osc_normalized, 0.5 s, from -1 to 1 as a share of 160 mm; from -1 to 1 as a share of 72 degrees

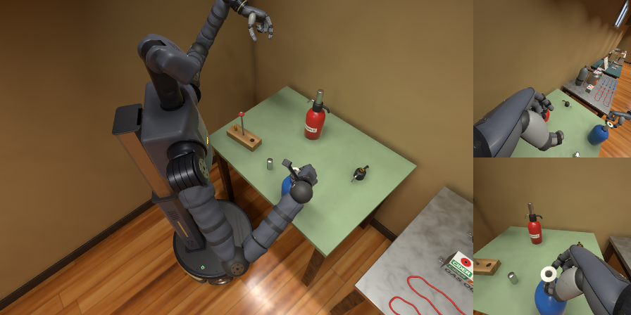R 450 -122 1014, -25 57 -79, 90 43 2, 9, tips 16 30 124, 16 63 125, 7 45 62, -10 43 56, -22 42 51. L 419 353 1340, 0 -71 -70, -100 0 -1, 29, tips 15 -16 124, 15 -76 126, 7 -44 74, -10 -40 66, -21 -39 59. Base. Camera 205 -698 1933, 2 61 -79, 98 -15 -9

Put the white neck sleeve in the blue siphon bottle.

[0.005, -0.001, -0.194, 0.000, 0.000, 0.000, 1.00, 0.000, 0.000, 0.000, 0.000, 0.000, 0.000, 0.000, 0.000, 0.000, 0.000, 0.000, 0.000, 0.000, 0.000, 0.000, 0.000, 0.000, 0.000, 0.000, 0.000, 0.000, 0.41, 0.000, 0.000, 0.000, 0.000, 0.000, 0.000, 0.000, 0.000, 0.000, 0.000, 0.000, 0.000, 0.000, 0.000, 0.000, 0.000, 0.000, 0.000]
